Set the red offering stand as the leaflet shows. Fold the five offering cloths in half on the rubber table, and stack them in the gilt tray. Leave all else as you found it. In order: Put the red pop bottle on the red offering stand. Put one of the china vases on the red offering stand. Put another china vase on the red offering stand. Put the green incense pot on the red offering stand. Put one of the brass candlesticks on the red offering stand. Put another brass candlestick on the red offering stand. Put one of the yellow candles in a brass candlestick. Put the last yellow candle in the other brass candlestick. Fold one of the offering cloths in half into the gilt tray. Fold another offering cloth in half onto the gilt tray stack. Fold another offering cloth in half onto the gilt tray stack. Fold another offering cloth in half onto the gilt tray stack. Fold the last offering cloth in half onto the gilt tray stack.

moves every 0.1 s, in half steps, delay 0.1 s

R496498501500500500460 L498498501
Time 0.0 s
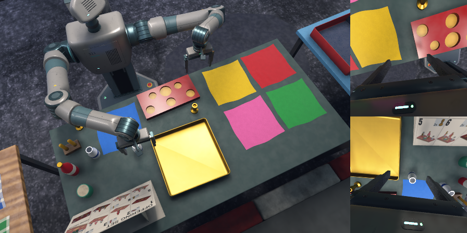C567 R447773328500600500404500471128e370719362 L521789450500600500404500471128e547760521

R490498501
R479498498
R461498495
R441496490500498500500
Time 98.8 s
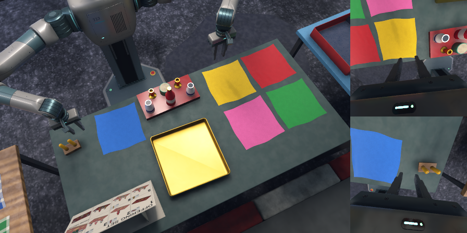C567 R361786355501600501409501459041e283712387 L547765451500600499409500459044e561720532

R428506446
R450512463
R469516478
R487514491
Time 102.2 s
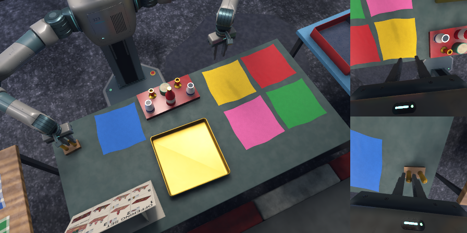C567 R349801345500600500409500460024e278718391 L547765451500600499409500459044e562721532

R499498502499500498496
hold
R498498501500500500496
hold
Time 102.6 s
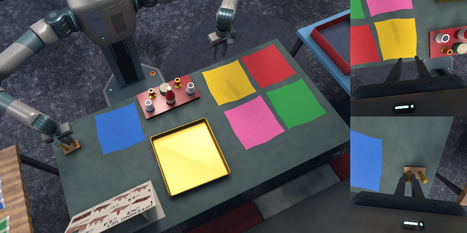C567 R349801345501600500409501460017e278719391 L547765451500600499409500459044e562721532

hold
hold
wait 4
R501486502
R501472502
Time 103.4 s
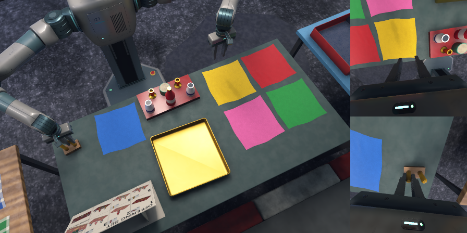C567 R349801345500600500409500459017e278718391 L547765451500600499409500459044e562721532

R501448502
R499428502
R499406504
R504394507
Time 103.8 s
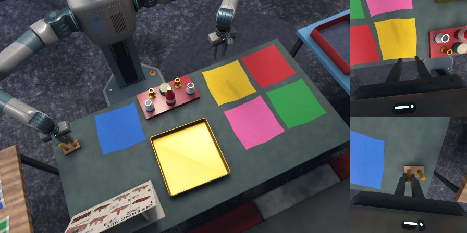C567 R349796345500600500409500460017e278716391 L547765451500600499409500459044e562721532

R521394521e511460495
R540406536e519462488
R562436555e528466481
R576464570e538476474
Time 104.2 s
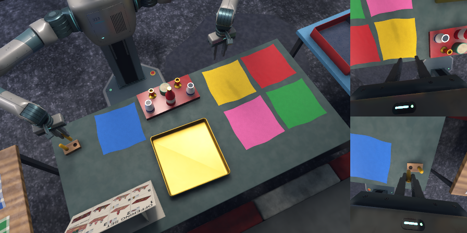C567 R351779347500600500409500460017e278710391 L546765451500600499409500459044e562720532

R585486577e544480471
R588494581
R590498580
R590498580
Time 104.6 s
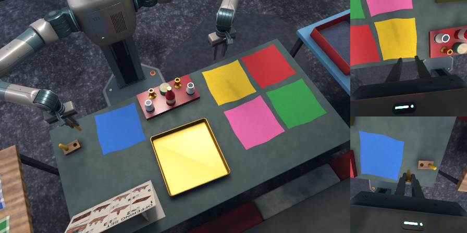C567 R364772358500600500409500460017e285706387 L547765451500600499409500459044e561720532

R590500580
R588498581e579480463
R588498581e583478463
R587498579e592476465
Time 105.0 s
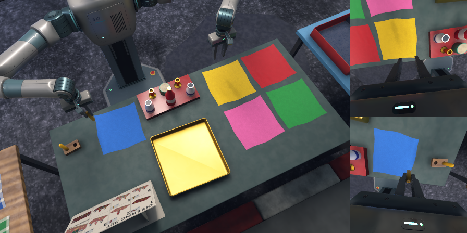C567 R382772374500600500409500460017e297704380 L547765451500600499409500459044e561720532

R587498579
R589498578
R588498581
R588498581e614484477
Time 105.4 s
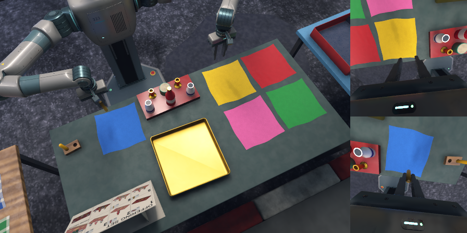C567 R398772387500600500409500460017e314700374 L547765451500600499409500459044e561720532

R589500578e618482483
R590498574e624482489
R595498568e623484494
R598498565
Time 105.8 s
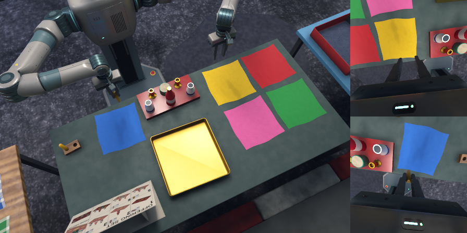C567 R414772401499600500409499460017e335696371 L547765451500600499409500459044e561720532

R602500558
R603498553499498498500
R604498551
R604498551e619498524
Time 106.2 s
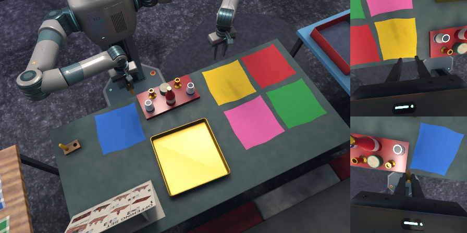C567 R432772411499600500409500459017e358695371 L547765451500600499409500459044e561720532

R606498550e617496531
R606498549
R606498549
R606498549
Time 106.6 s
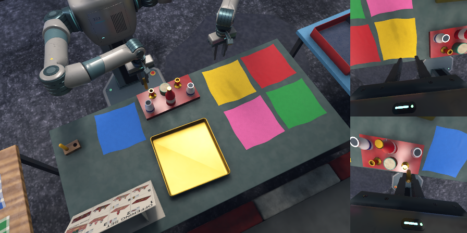C567 R451772419499600500409499459017e379694376 L547765451500600499409500459044e561720532

R606498550
R606498550
R606498550
R603500547e595506562
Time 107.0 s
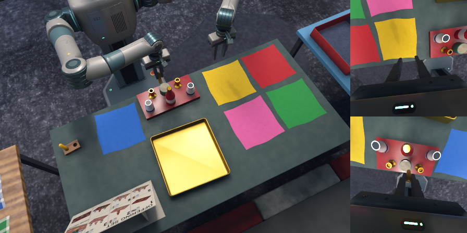C567 R467772427499600500409499459017e397695385 L547765451500600499409500459044e562720532

R592506544
R577514536
R550522523
R526526511
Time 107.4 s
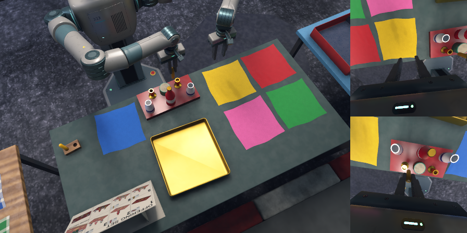C567 R487773436499600500409499459017e413697395 L547765451500600499409500459044e562720532

R507518504
R499510502
hold
hold
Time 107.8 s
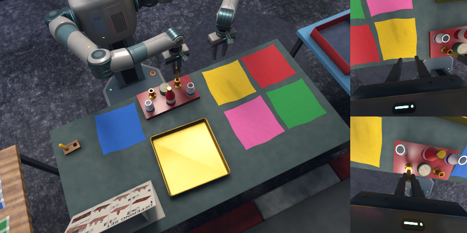C567 R491777437500600500409500459017e416699397 L547765451500600499409500459044e562720532

hold
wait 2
R496498499
R494496500
hold
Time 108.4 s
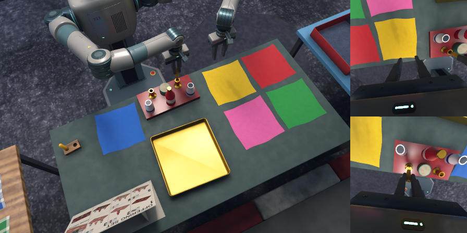C567 R491777437500600500409500459017e416699397 L547765451500600499409500459044e562720532

hold
hold
R498500501
R499502498
R501506496
